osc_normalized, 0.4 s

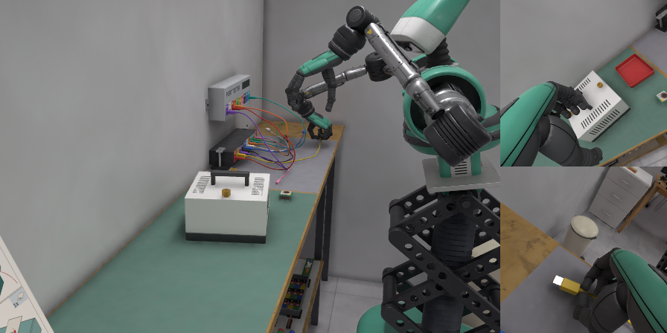R 441 -457 15, 4 -21 -98, -99 -16 -1, 0, tips 18 37 106, 19 53 108, 7 44 67, -9 41 59, -21 40 53. L 373 332 308, 0 0 -100, -100 0 0, 61, tips 15 -9 125, 21 -85 126, 4 -85 125, -12 -86 122, -27 -87 110. Base. Camera 210 1541 538, 24 -92 -30, -97 -26 1

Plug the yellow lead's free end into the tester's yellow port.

[-0.007, 0.027, 0.015, -0.026, -0.007, 0.028, 1.00, 0.005, 0.016, -0.005, 0.005, -0.010, -0.005, 0.000, -0.005, 0.008, -0.006, 0.005, 0.001, 0.000, 0.000, 0.000, 0.000, 0.000, 0.000, 0.000, 0.000, 0.000, -0.27, 0.000, 0.000, 0.000, 0.000, 0.000, 0.000, 0.000, 0.000, 0.000, 0.000, 0.000, 0.000, 0.000, 0.000, 0.000, 0.000, 0.000, 0.000]
